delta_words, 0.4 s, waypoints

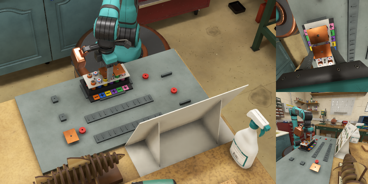R -68 1301 1194, -1 100 0, 44 0 -90, 58. Base. Camera 1411, 4 77 64, 100 -5 0

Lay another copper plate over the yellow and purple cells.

R down 9 tipaway 0 close 4 B500500500
